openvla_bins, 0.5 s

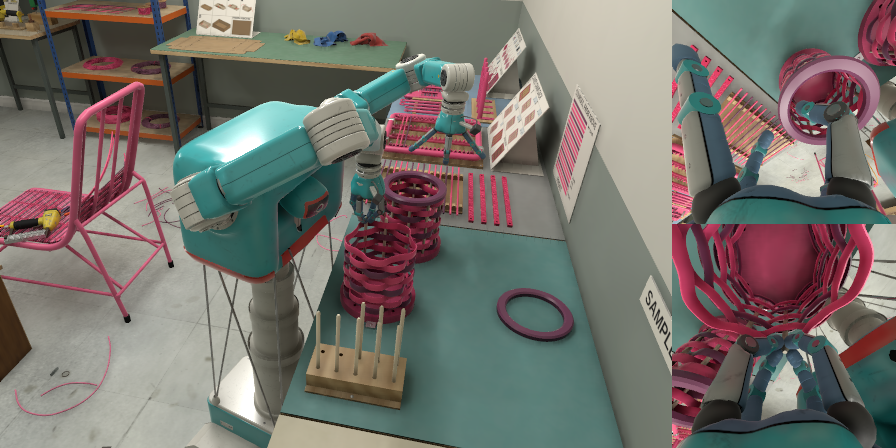R 77 -16 1282, 1 82 57, -83 -31 46, 9, tips 0 -10 122, 10 0 123, 0 13 122, -11 0 123. L 299 -185 1396, -1 84 54, -21 52 -83, 39, tips 0 26 123, 95 0 110, 0 -26 123, -95 0 109. Base. Camera 880, 2 -84 -54

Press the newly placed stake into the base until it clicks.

127 124 125 123 127 130 9 128 131 129 125 128 129 128 125 129 130 128 129 128 128 128 128 128 128 80 128 128 128 128 128 128 128 128 128 128 128 128 128 128 128
